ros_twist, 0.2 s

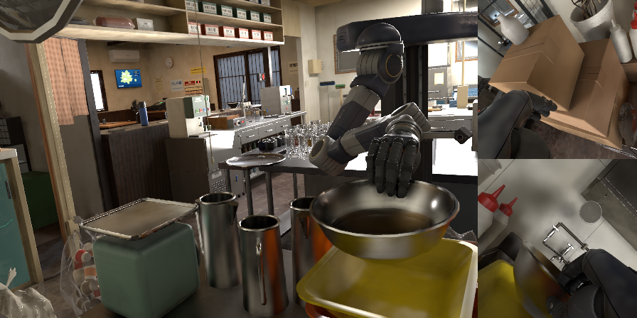R 563 -467 283, 44 -47 -77, 62 -46 64, 0, tips 18 44 121, 21 57 125, 4 54 122, -13 57 121, -28 64 109. L 487 -83 465, 0 0 -100, -100 0 0, 96, tips 15 12 123, 21 -106 124, 4 -106 125, -13 -107 122, -28 -104 102. Camera 1106 -821 482, -97 16 -19, 18 98 -9

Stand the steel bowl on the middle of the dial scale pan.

right_twist: {linear: {x: 0.000, y: 0.000, z: 0.000}, angular: {x: 0.00, y: 0.00, z: 0.00}}
right_gripper: {position: 0.000}
right_thumb: {thumb_x: 0.000, thumb_y: 0.000, thumb_z: 0.000}
right_index: {index_x: 0.000, index_y: 0.000, index_z: 0.000}
right_middle: {middle_x: 0.000, middle_y: 0.000, middle_z: 0.000}
right_ring: {ring_x: 0.000, ring_y: 0.000, ring_z: 0.000}
right_little: {little_x: 0.000, little_y: 0.000, little_z: 0.000}
left_twist: {linear: {x: 0.000, y: 0.000, z: 0.000}, angular: {x: 0.00, y: 0.00, z: 0.00}}
left_gripper: {position: 0.096}
left_thumb: {thumb_x: 0.000, thumb_y: 0.000, thumb_z: 0.000}
left_index: {index_x: 0.000, index_y: 0.000, index_z: 0.000}
left_middle: {middle_x: 0.000, middle_y: 0.000, middle_z: 0.000}
left_ring: {ring_x: 0.000, ring_y: 0.000, ring_z: 0.000}
left_little: {little_x: 0.000, little_y: 0.000, little_z: 0.000}
